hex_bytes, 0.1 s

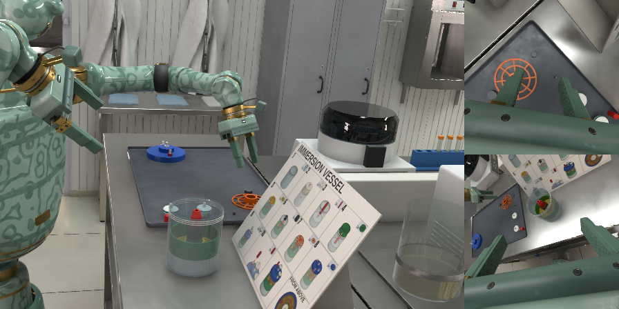R -219 281 957, 62 65 43, 20 40 -90, 110. L 86 495 1447, 34 89 -29, -66 1 -75, 52. Base. Camera 1522, 3 31 95, 100 -9 0

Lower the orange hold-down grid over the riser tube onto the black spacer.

80080080080080080000077477089F84D81478686A800800800
